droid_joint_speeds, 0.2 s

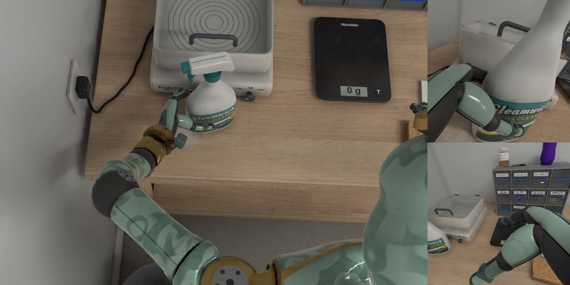R joints 144 86 42 144 70 37 -86, 357 -124 287, 10 75 -66, 99 -13 -1, 81, tips 13 -10 103, 18 89 104, 3 90 105. L joints 78 52 40 73 -91 38 81, 486 237 72, 34 -81 -47, -92 -39 0, 69, tips 13 2 104, 17 -80 106, 3 -80 105. Torso joints 655. Camera -28 224 1155, 38 -1 -93, 4 -100 3

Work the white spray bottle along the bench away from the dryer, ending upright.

[0.00, 0.00, 0.00, 0.00, 0.00, 0.00, 0.00, 0.00, 0.000, 0.000, 0.000, 0.000, 0.000, 0.000, 0.000, 0.000, 0.000, -0.27, -0.21, 0.00, -0.36, 0.01, 0.18, 0.15, 0.14, 0.000, 0.000, 0.000, 0.000, 0.000, 0.000, 0.000, 0.000, 0.000, 0.000]
